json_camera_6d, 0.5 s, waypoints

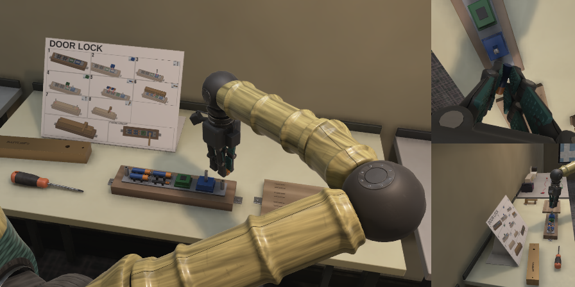R 15 54 1205, 1 75 66, 73 -46 51, 13. Base. Camera 910, 5 -79 -62
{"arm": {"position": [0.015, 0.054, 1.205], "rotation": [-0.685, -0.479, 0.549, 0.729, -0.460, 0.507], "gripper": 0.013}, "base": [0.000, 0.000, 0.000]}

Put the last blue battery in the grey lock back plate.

{"arm": {"position": [-0.121, 0.043, 1.217], "rotation": [-0.966, -0.191, 0.172, 0.257, -0.678, 0.689], "gripper": 0.009}, "base": [0.000, 0.000, 0.000]}
